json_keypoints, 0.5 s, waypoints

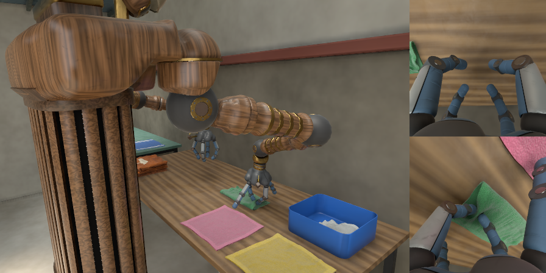R 681 60 26, 1 13 -99, 12 98 13, 12, tips 0 -18 177, 137 0 165, 0 14 176, -134 0 167. L 729 505 149, 0 0 -100, -61 79 0, 70, tips 0 45 179, 45 0 179, 0 -45 179, -45 0 179. Base. Camera -314 -770 649, 62 76 -22, 77 -64 -4
{"right": {"points": [679.4, 44.1, 144.6, 679.1, 44.0, 23.5, 682.9, 75.9, 27.8], "thumb": [0.0, -17.5, 177.5], "index": [136.8, -0.2, 165.4], "middle": [0.2, 14.5, 176.0], "ring": [-133.9, 0.0, 167.2]}, "left": {"points": [729.3, 505.3, 269.1, 701.7, 540.4, 149.0, 756.7, 469.3, 149.2], "thumb": [0.0, 44.9, 178.6], "index": [44.5, -0.1, 178.8], "middle": [0.2, -44.6, 178.8], "ring": [-44.6, -0.1, 178.7]}, "base": [0.0, 0.0, 0.000]}

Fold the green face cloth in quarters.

{"right": {"points": [679.5, 48.5, 147.3, 677.2, 30.9, 25.8, 683.3, 83.1, 29.5], "thumb": [0.0, -27.9, 179.2], "index": [146.1, -0.2, 157.0], "middle": [0.3, 27.7, 179.3], "ring": [-145.1, 0.0, 157.8]}, "left": {"points": [729.4, 505.1, 269.1, 701.7, 540.2, 149.0, 756.8, 469.0, 149.3], "thumb": [0.0, 45.0, 178.6], "index": [44.7, -0.1, 178.8], "middle": [0.2, -44.8, 178.8], "ring": [-44.7, -0.1, 178.7]}}
